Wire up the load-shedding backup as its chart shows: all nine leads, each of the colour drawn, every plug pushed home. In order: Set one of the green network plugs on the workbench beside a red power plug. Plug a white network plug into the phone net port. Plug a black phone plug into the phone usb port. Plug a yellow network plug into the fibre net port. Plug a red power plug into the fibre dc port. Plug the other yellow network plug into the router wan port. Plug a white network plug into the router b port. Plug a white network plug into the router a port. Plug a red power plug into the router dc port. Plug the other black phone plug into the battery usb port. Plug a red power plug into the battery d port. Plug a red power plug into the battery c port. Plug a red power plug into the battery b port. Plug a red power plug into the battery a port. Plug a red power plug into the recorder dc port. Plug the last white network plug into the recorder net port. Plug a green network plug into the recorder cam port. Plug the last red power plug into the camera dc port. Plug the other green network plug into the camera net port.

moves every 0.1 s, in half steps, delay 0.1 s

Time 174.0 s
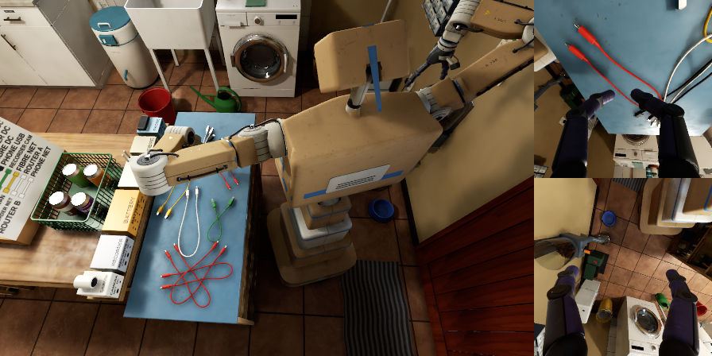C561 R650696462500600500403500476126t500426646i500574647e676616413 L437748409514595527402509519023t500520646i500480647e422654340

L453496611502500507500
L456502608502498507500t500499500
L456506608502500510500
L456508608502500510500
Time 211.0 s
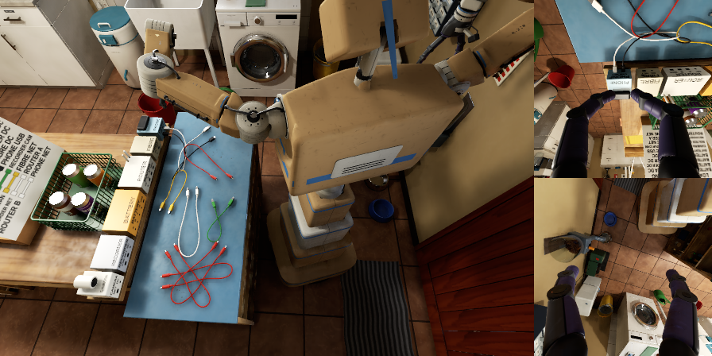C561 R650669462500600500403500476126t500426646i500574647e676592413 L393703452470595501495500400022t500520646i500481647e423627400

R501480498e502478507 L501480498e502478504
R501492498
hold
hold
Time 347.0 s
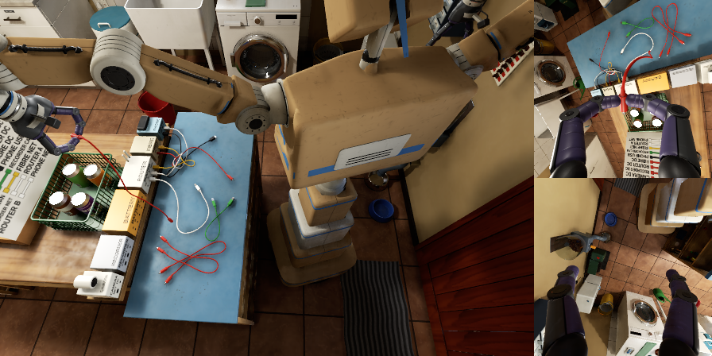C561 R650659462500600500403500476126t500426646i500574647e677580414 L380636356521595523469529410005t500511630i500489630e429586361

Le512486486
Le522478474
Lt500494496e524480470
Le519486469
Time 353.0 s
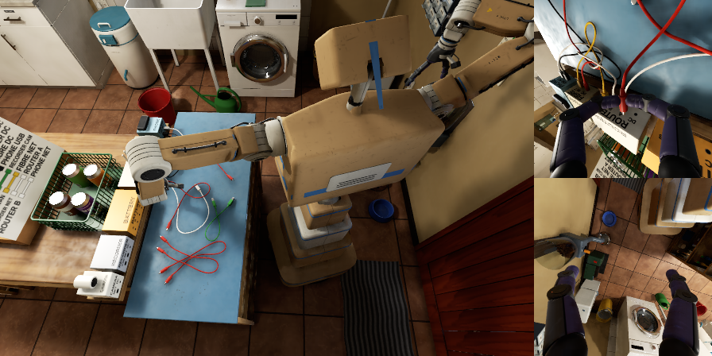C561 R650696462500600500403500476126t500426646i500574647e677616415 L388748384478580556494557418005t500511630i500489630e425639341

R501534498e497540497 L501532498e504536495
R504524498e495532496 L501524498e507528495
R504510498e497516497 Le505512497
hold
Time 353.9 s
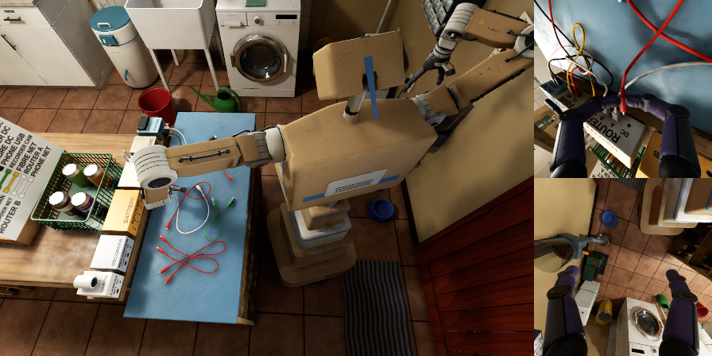C561 R650702462500600500403500476126t500426646i500574647e677624414 L388755385478580556494557418005t500511630i500489630e426648340

L472510499514498499500
L462512498518498500500
L460512500518500500500
L473508500514500499500i500512492
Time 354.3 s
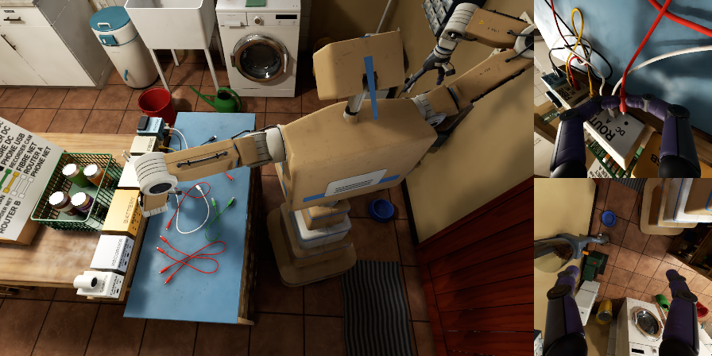C561 R650702462500600500403500476126t500426646i500574647e677624414 L382757385478574564495565424005t500511630i500489630e424654339

Lt500493497i500513491
L500498500t500495497i500511492
hold
hold
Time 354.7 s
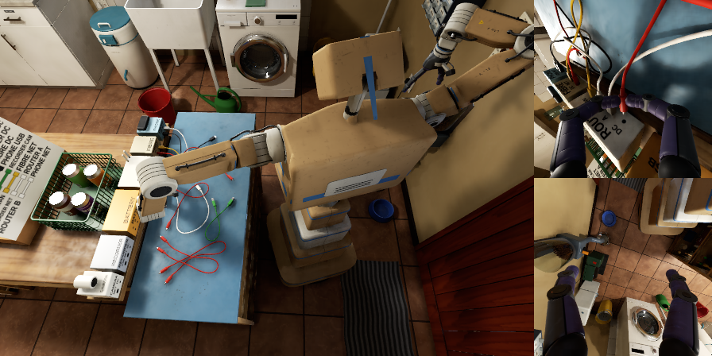C561 R650702462500600500403500476126t500426646i500574647e677624414 L379758385479571567496568427005t500511630i500489630e422660339

hold
hold
L498494499500508494500
L493492496500522482500
L491492495500528473500
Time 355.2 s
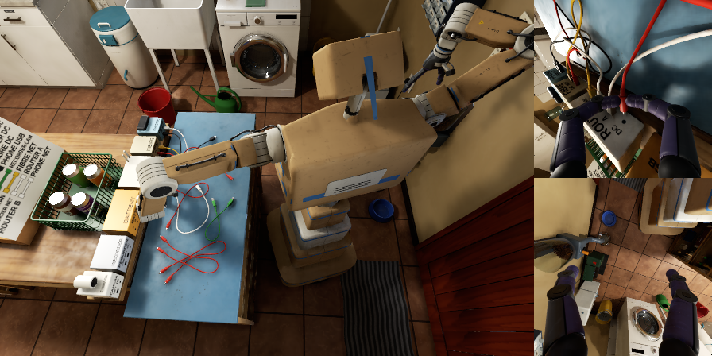C561 R650702462500600500403500476126t500426646i500574647e677624414 L379758385481571567495568427005t500512629i500490629e422660340

L490492496500520482500
L490496499500508494500t500493497i500513491
L491496498t500494498i500511493
L493496499
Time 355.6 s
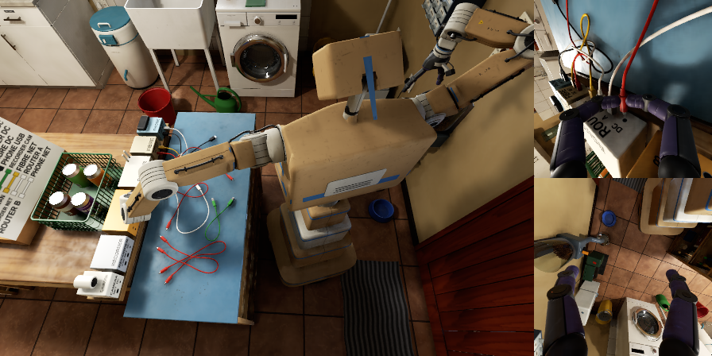C561 R650702462500600500403500476126t500426646i500574647e677624414 L377757385500573569494569427005t500512630i500490629e420667342

L493496499
L494496500t500494497
L494498500
L496498499
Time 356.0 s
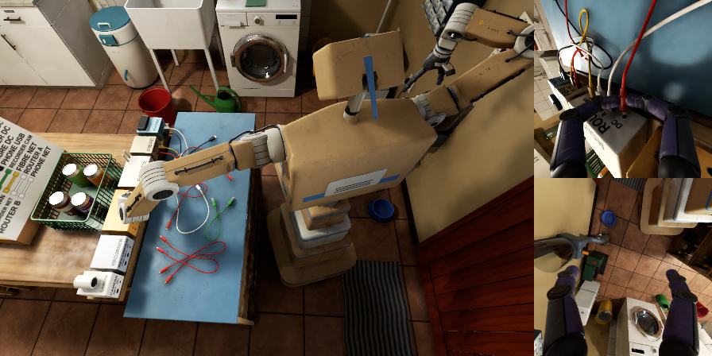C561 R650702462500600500403500476126t500426646i500574647e677624414 L375757385500573569493568427005t500512630i500489630e420669342

L496496499
L496496499
L496496499
L494496498
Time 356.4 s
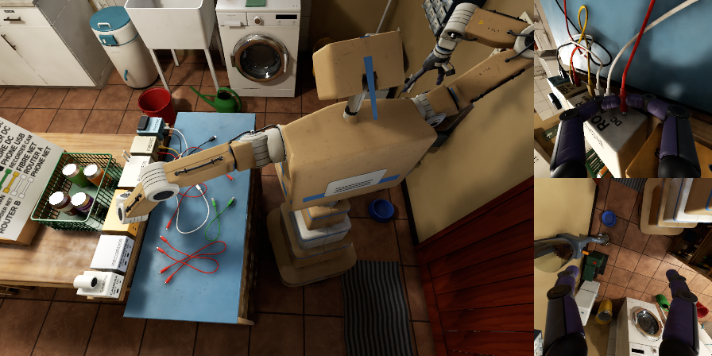C561 R650702462500600500403500476126t500426646i500574647e677624414 L374757385500573569493569427005t500512630i500489630e420670342

L494496498t500493496i500513491
L496496499t500491495i500515489
L494498500t500490494i500517488
L492498501t500488493i500519486
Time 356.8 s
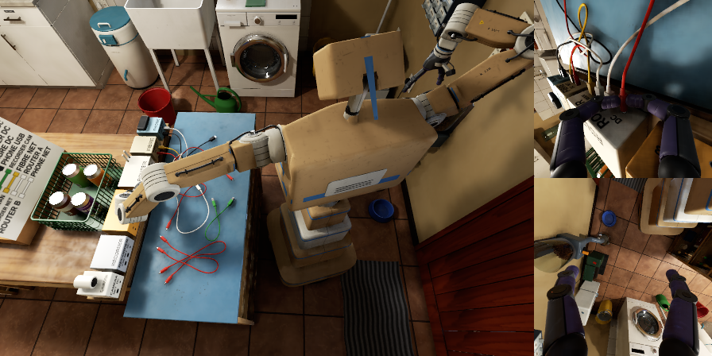C561 R650702462500600500403500476126t500426646i500574647e677624414 L373757385500573569493569427005t500511630i500489629e420671342

L490496499t500487492i500521484
Li500522483
L490496499
L487496499
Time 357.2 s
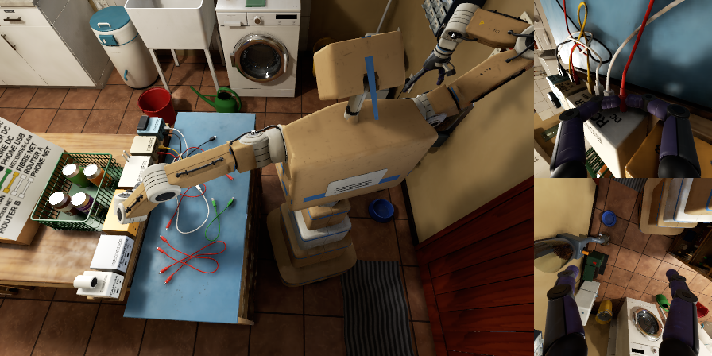C561 R650702462500600500403500476126t500426646i500574647e677624414 L372757385500573569494568427005t500511630i500489629e420672342

L487496499e502504494
L490496499e504500493
Le504498493
hold
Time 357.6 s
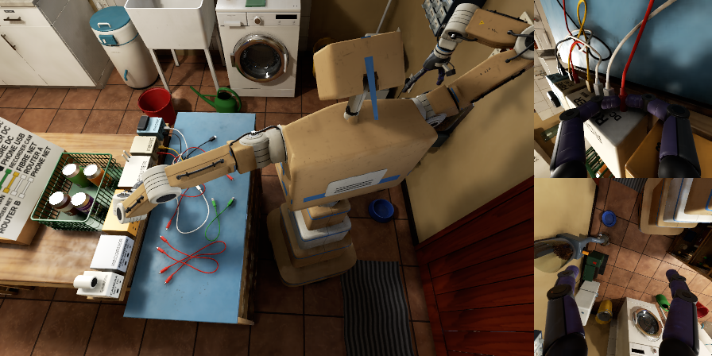C561 R650702462500600500403500476126t500426646i500574647e677624414 L371757385500573569494569427005t500511630i500489629e420673341

hold
L494496498t500489493i500518487
L497494497t500496498i500508496
L501492496t500501500i500499500
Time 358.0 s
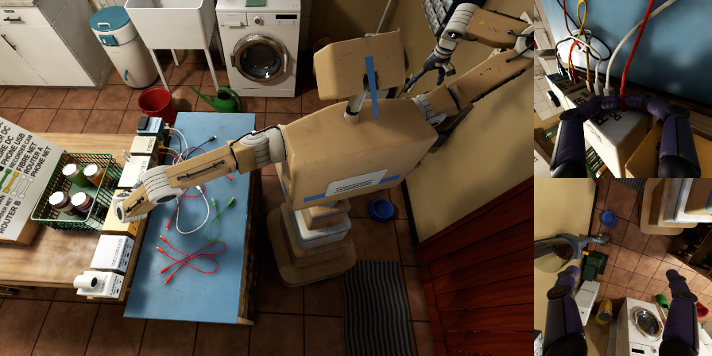C561 R650702462500600500403500476126t500426646i500574647e677624414 L371757385500573569494569427005t500511630i500489630e421672341

L502490491t500503500i500497500
L509478481497500500500t500505500i500495500
L515466473492500501500t500506500i500494500e511446491
L521466482480500501500e511420502
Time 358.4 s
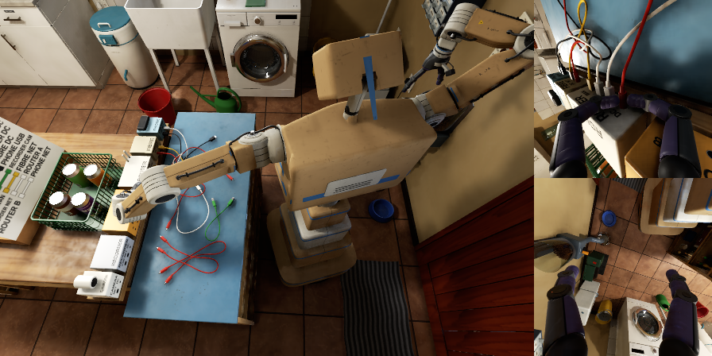C561 R650702462500600500403500476126t500426646i500574647e677624414 L372755383499573568494568427010t500514630i500487630e421669340

L524472494470500503500e510412516
L523476501465502504500t500501500e510414530
L527472502455502506500t500501500i500499500e513408552
L533466502441502507500e518398580
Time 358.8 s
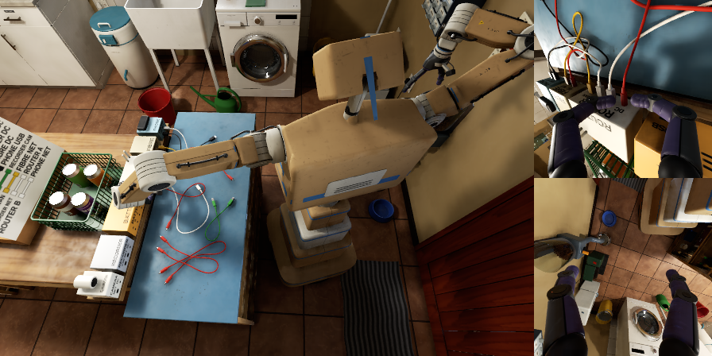C561 R650702462500600500403500476126t500426646i500574647e677624414 L376750380497585553492553415019t500519630i500483630e423652342

L537466503438502507500e519410594
L534470503445502505500i500499500e516434594
L524476503459500504500
L517482502470500503500
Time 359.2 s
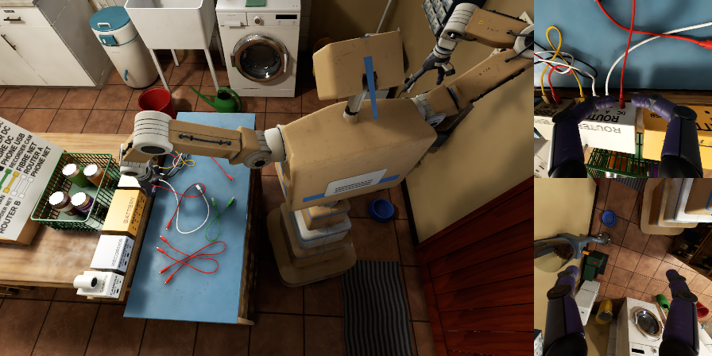C561 R650702462500600500403500476126t500426646i500574647e677624414 L382745380493599515490514402021t500519630i500482630e427634359

L510490498483500501500
hold
L501496498
hold
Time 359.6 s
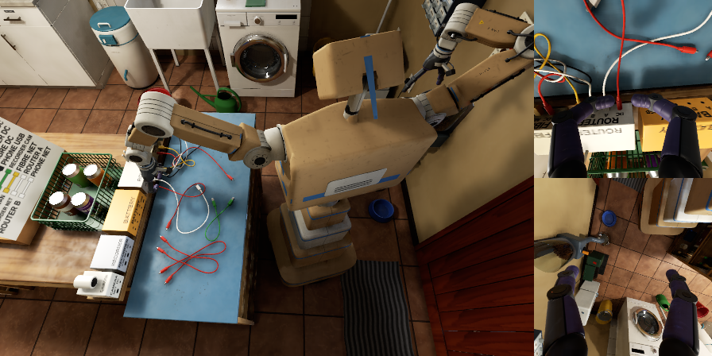C561 R650702462500600500403500476126t500426646i500574647e677624414 L385743380491600500489499401021t500519630i500481630e429630367

hold
Lt500504504i500496504
Lt500513511i500483513
Lt500537518i500463518
Lt500544513i500452512
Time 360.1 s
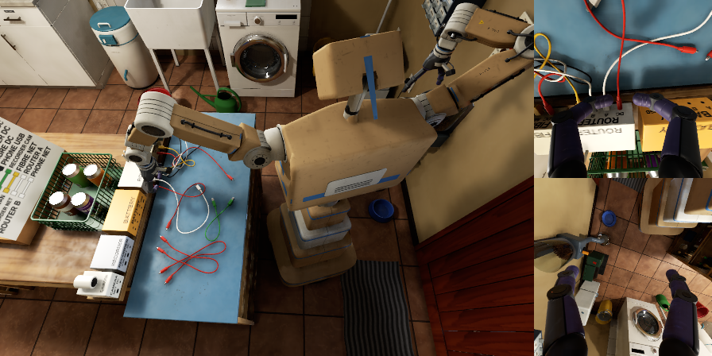C561 R650702462500600500403500476126t500426646i500574647e677624414 L385743380492600500490500401031t500524635i500476635e429630367

Lt500536504i500465504
Lt500522498i500479498
hold
hold
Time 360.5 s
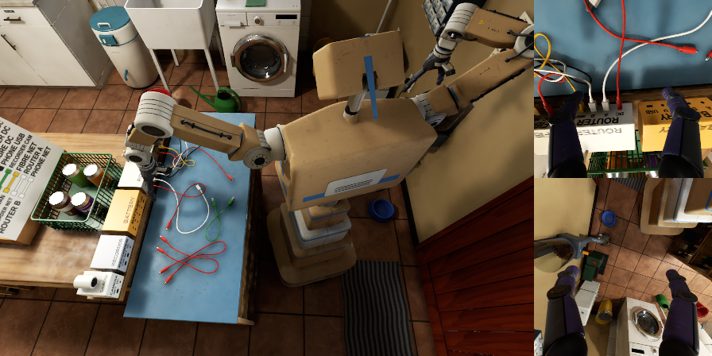C561 R650702462500600500403500476126t500426646i500574647e677624414 L385743380492600500490500401123t500570647i500431648e429630367

L510498506500506503500t500499500i500501500
L519500514500514506500t500487500i500512500
L526500522501522508500t500488500
L530502529501528511500t500490499i500510499
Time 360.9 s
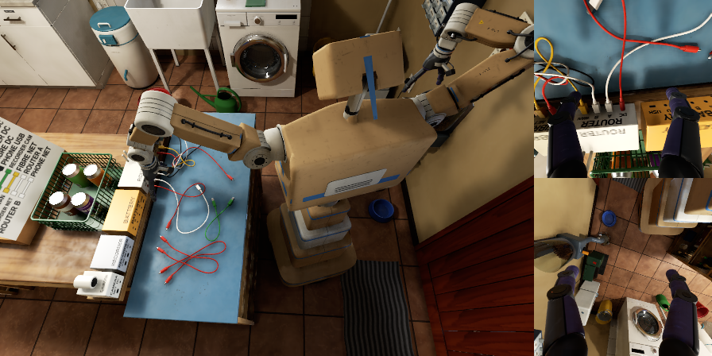C561 R650702462500600500403500476126t500426646i500574647e677624414 L386743381490599501485499401123t500570647i500431647e429629368

L538504536502534513500t500493499i500510499
L544504541502538513500t500494500i500511500
L550504546504542514500t500495500i500512500e505494494
L553504549507548517500t500494500i500512500
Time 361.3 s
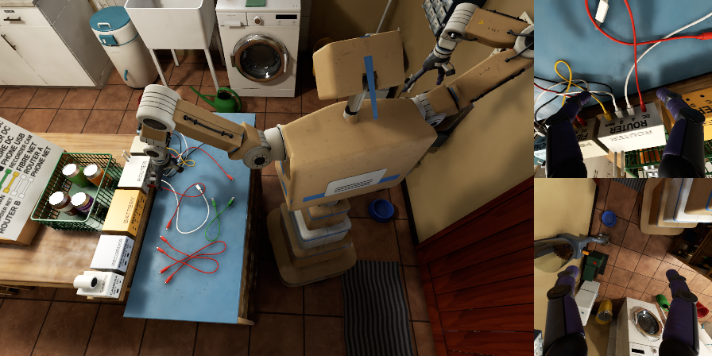C561 R650702462500600500403500476126t500426646i500574647e677624414 L393744389482598505462498408095t500557646i500445647e431627370

L553504552511552515500t500493500i500512500
L552504553511552512500t500492500i500512500
L549504553513552509500t500492500i500512500
L546502551514554505500t500492500i500512500
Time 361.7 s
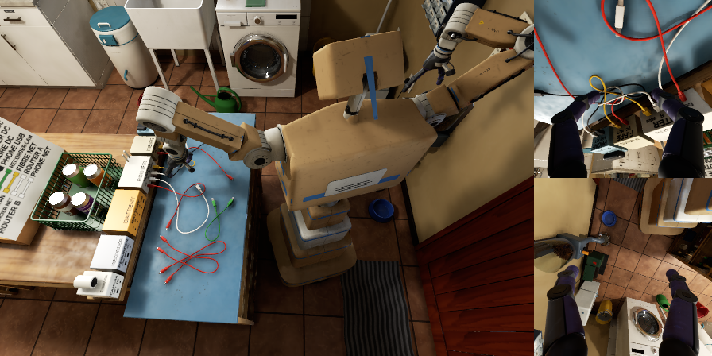C561 R650702462500600500403500476126t500426646i500574647e677624414 L404746401475595519431497428074t500550646i500459647e431627368

L542498550516554500500t500492500i500512500
L534496549514554496500t500492500i500512500e491514486
L529494549511554494500t500489500i500511500
L527492551511554491500t500488500i500505500
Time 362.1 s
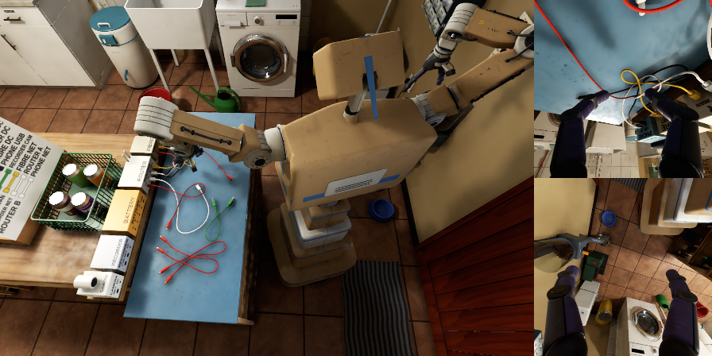C561 R650702462500600500403500476126t500426646i500574647e677624414 L413746413485592537408501460050t500540646i500473647e429630364

L523492550509554489500t500488500i500504500
L519494546505554491500t500488500
L513496546500552494500t500497499i500507498
L509500545497550497500t500490496i500518493
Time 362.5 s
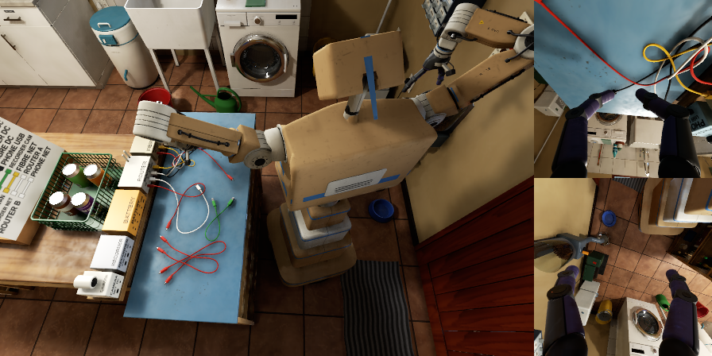C561 R650702462500600500403500476126t500426646i500574647e677624414 L419745424508590543400509500029t500525646i500480647e426634365

L506504542496552502500t500496499i500504499e493516560
L501504541496552505500t500489497i500510496
L500506540495550509500t500501502i500490504
L500506537496548510500
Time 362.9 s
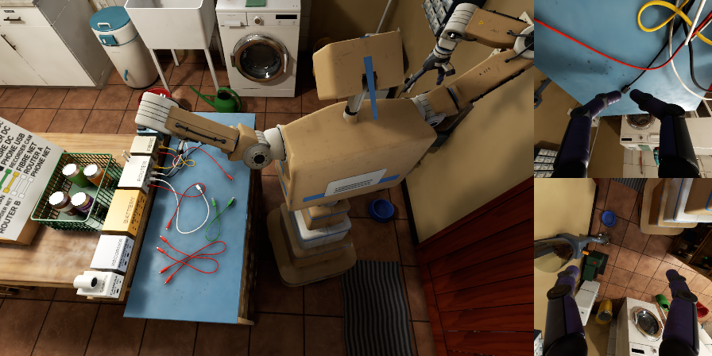C561 R650702462500600500403500476126t500426646i500574647e677625414 L420746433523591534408509537011t500517644i500490644e424638377

L499508534496542510500
L498508530498538511500
L499506523501532511500
L498504520501528508500
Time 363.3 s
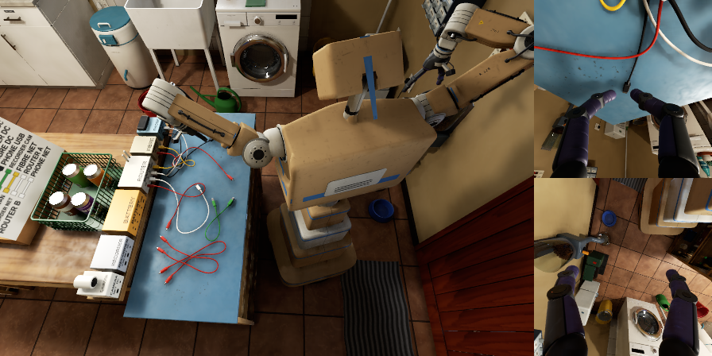C561 R650702462500600500403500476126t500426646i500574647e677625414 L419748441525594523424505564021t500519646i500482647e426640390

L498504514499522507500
L499502510500516506500e502508515
L500498506502510504500e497506503
hold
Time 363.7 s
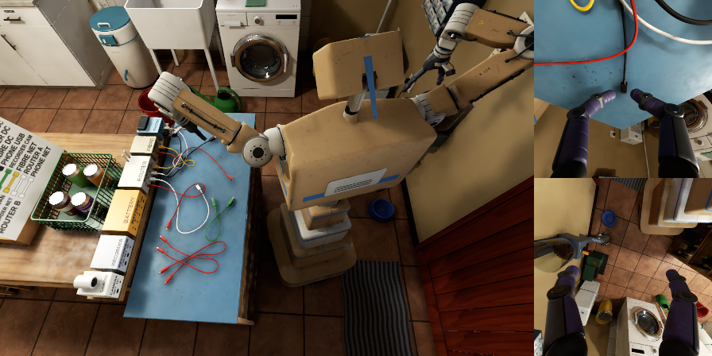C561 R650702462500600500403500476126t500426646i500574647e677625414 L419750444524595518436501577021t500519646i500481647e428641396

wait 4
L500498497
hold
L500496497
L500496497
hold
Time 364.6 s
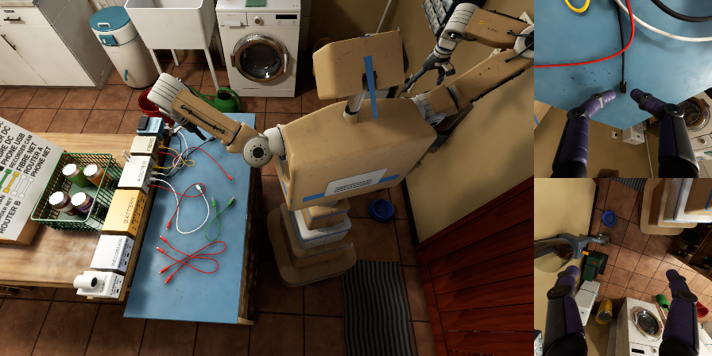C561 R650702462500600500403500476126t500426646i500574647e677625414 L419750445523595518437500578021t500519646i500481647e428641396

hold
L509514505
L518532513500502500500t500501500i500499500e492528515
L527548521500504500500e493540526
L530558524502504501500
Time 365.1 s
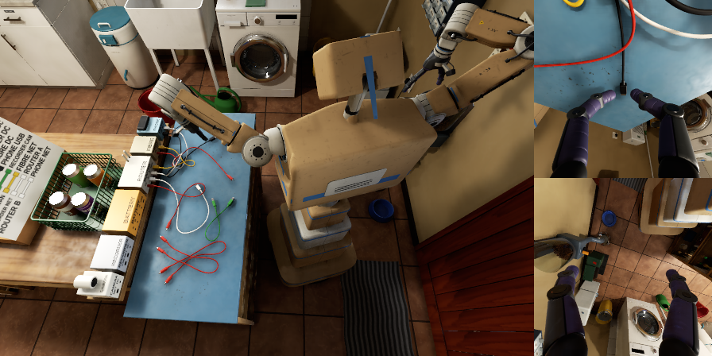C561 R650702462500600500403500476126t500426646i500574647e677624414 L420753446524595518438501578022t500519646i500481647e427644398

L525552517
L515538508502502501500
L506518500
hold
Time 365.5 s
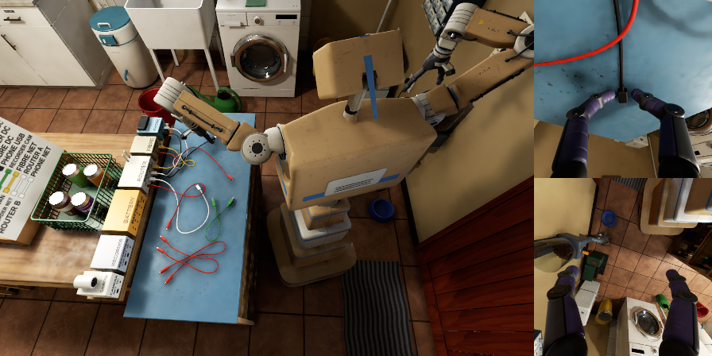C561 R650702462500600500403500476126t500426646i500574647e677624414 L425764450524596518439500580023t500520646i500480647e427652404

hold
Lt500496500i500504500
hold
hold
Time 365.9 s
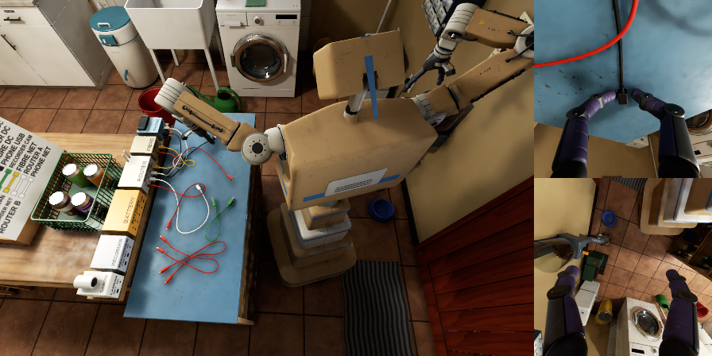C561 R650702462500600500403500476126t500426646i500574647e677624414 L425765450523596518440500580021t500519646i500482646e427653404

Lt500496500i500504500
Lt500496500i500504500
Lt500496500
Lt500495500i500504500
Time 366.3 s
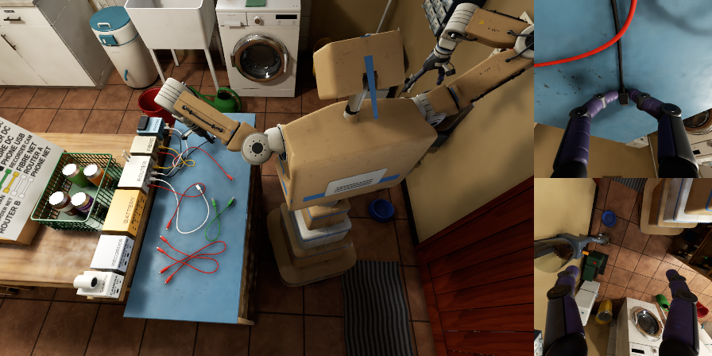C561 R650702462500600500403500476126t500426646i500574647e677624414 L425765450523596518440499580014t500516646i500486646e427652404

Lt500497499i500505499
Lt500490496i500515494
Lt500483492i500525487
Lt500482491i500526486
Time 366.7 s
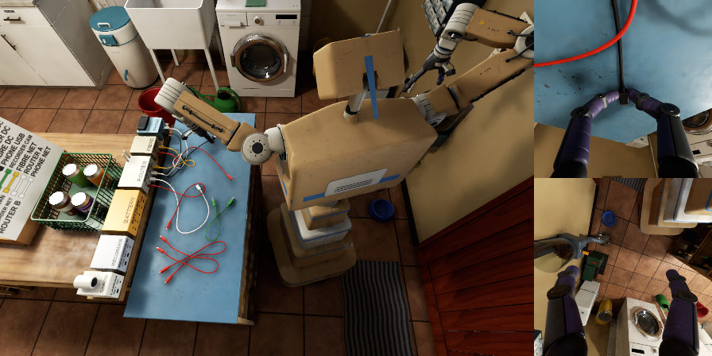C561 R650702462500600500403500476126t500426646i500574647e677624414 L425765450523596518440499580010t500514646i500488646e427652404

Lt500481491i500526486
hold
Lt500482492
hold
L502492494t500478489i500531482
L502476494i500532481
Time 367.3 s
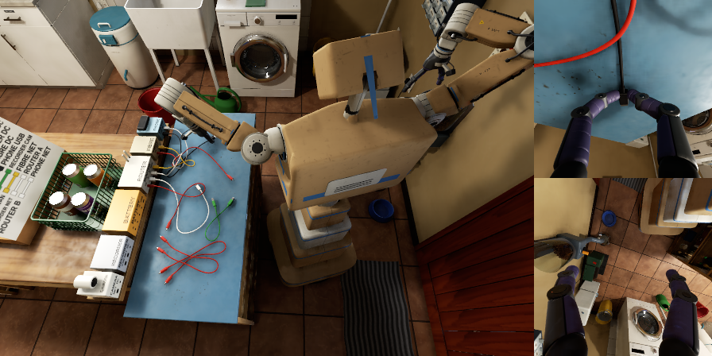C561 R650702462500600500403500476126t500426646i500574647e677624414 L425765450523595519440499580009t500514645i500488646e427653404

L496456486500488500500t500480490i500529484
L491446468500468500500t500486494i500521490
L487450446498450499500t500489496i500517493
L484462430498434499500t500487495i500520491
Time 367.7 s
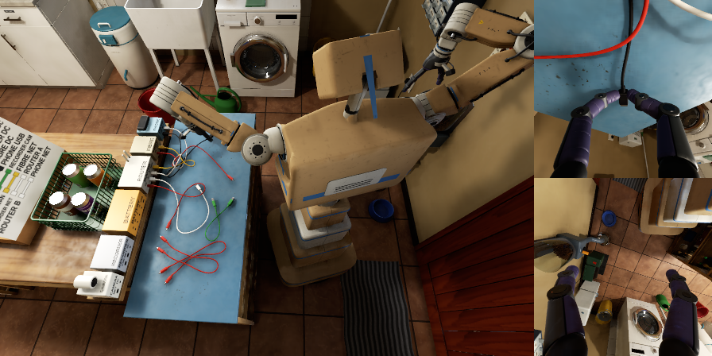C561 R650702462500600500403500476126t500426646i500574647e677624414 L424758447521596521431499573009t500513645i500488646e426646397

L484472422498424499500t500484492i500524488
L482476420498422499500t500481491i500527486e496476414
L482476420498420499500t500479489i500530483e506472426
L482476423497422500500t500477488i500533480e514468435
